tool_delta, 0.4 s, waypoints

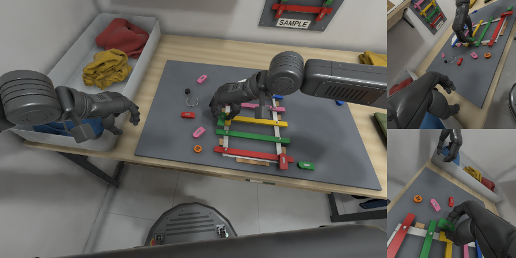R 98 451 323, 1 100 0, -92 1 39, 16, tips 14 31 124, 24 62 125, 6 63 125, -10 43 56, -22 42 51. L -188 416 261, 0 100 0, -65 0 -76, 32, tips 14 -23 125, 23 -71 125, 6 -70 126, -10 -40 66, -22 -39 59. Base. Head -5 54. Camera 521, 1 86 52, 100 -1 0

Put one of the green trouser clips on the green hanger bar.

R535470510499501471485t503518494i498491497m500491497r500500500l500500500 L500500500500500500499t500500500i500500500r500500500l500499500 B500500500 E500500
